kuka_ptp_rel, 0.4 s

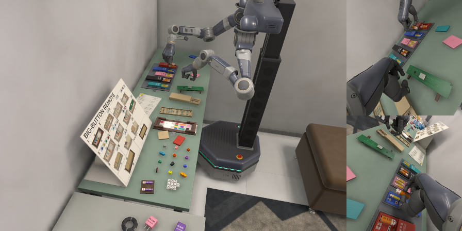R joints 18 53 -55 67 72 -79 -54, 531 -19 70, 0 -1 -100, 7 100 -1, 2, tips 18 34 106, 19 58 108, 6 45 64, -10 42 57, -22 41 52. L joints 91 58 -107 130 43 -64 20, 368 203 92, 0 0 -100, -92 39 0, 4, tips 17 -33 106, 18 -61 108, 7 -43 74, -10 -40 66, -22 -39 59. Torso joints 576. Base. Camera 224 1564 915, 13 -76 -63, -98 -19 3

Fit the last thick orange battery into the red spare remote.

R: PTP_REL {A1 3.24, A2 -1.68, A3 1.91, A4 -1.93, A5 3.52, A6 -1.63, A7 -7.20}
R: GRIP(0.0)
L: PTP_REL {A1 -3.49, A2 0.36, A3 3.52, A4 -5.17, A5 2.85, A6 1.17, A7 -2.13}
L: GRIP(4.2)
SET_base({forward 0.0, left -0.3, turn_left -0.01})
